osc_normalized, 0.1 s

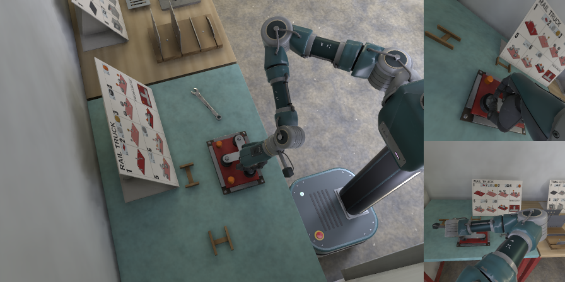R 480 -101 51, 1 1 -100, 98 -19 1, 2, tips 17 34 106, 18 57 108, 6 45 63, -10 43 56, -22 42 51. Base. Camera 730 291 1245, -12 -40 -91, -96 29 0

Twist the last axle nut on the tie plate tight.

[-0.004, 0.001, 0.000, 0.001, 0.000, -0.314, 1.00, 0.000, 0.000, 0.000, 0.000, 0.000, 0.000, 0.000, 0.000, 0.000, 0.000, 0.000, 0.000, 0.000, 0.000, 0.000, 0.000, 0.000, 0.000]
